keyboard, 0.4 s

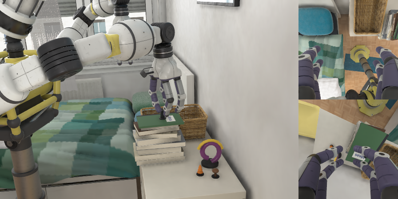R 57 483 1378, 4 100 2, -48 0 88, 37, tips 29 -31 234, 29 31 234, -29 31 234, -29 -31 234. L -159 333 1877, 0 100 0, 6 0 -100, 202, tips 29 117 235, 29 -117 234, -29 -117 234, -29 117 234. Camera 763, -2 30 95, 100 6 0

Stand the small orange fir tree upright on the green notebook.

R> d45 f46 s63 i1 e1 l1 thumb 0 -3 1 index 0 2 2 middle 0 2 2 ring 0 -2 2
